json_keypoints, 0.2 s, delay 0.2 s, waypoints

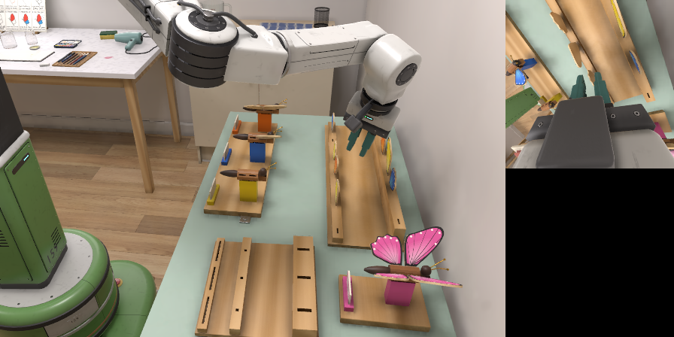R 839 -116 158, -10 30 -95, 86 -45 -23, 20. Base. Camera 630 -910 638, -2 83 -56, 100 2 -2
{"arm": {"points": [851.7, -151.5, 272.0, 822.2, -107.0, 162.7, 856.4, -124.8, 153.4]}, "base": [0.0, 0.0, 0.000]}

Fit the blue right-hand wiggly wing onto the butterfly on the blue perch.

{"arm": {"points": [894.5, -153.4, 276.5, 870.5, -130.0, 159.6, 908.8, -139.9, 156.5]}, "base": [0.0, 0.0, 0.001]}
